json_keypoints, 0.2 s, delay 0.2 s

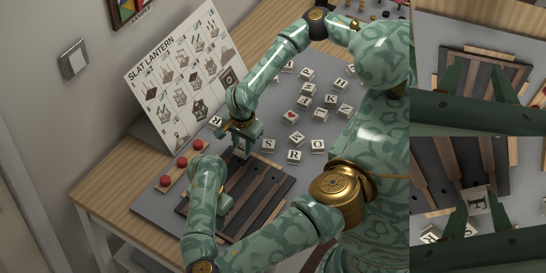R 455 12 74, 1 -2 -100, 100 0 1, 33. L 368 290 121, 0 -1 -100, 100 -1 0, 44. Base. Camera -166 949 1457, 41 -50 -76, -81 -58 -5
{"right": {"points": [453.6, 14.0, 194.0, 428.6, 11.6, 73.7, 481.5, 11.6, 74.3]}, "left": {"points": [367.7, 290.5, 241.3, 400.0, 289.6, 121.4, 336.3, 290.1, 121.2]}, "base": [0.0, 0.0, 0.000]}

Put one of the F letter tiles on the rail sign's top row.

{"right": {"points": [455.5, 14.0, 187.8, 447.6, 12.1, 67.7, 467.6, 12.0, 68.0]}, "left": {"points": [367.5, 290.1, 241.5, 399.8, 289.1, 121.7, 336.1, 289.6, 121.4]}}
